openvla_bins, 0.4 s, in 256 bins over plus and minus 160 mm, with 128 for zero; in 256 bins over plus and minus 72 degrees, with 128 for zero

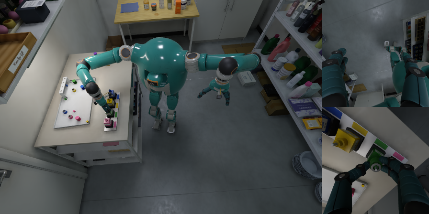R -392 12 1088, 6 52 85, 64 63 -44, 20, tips 0 -19 145, 12 16 146, -12 19 147. L 283 -44 808, 5 52 85, -96 -22 19, 126, tips 0 75 145, 12 -74 147, -12 -74 147. Base. Camera 1874, -5 -52 -85

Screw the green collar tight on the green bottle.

129 128 128 133 170 196 9 128 128 128 128 128 128 128 128 128 128 128 128 128 128 128 255 128 128 128 128 128 128 128 128 128 128 128 128
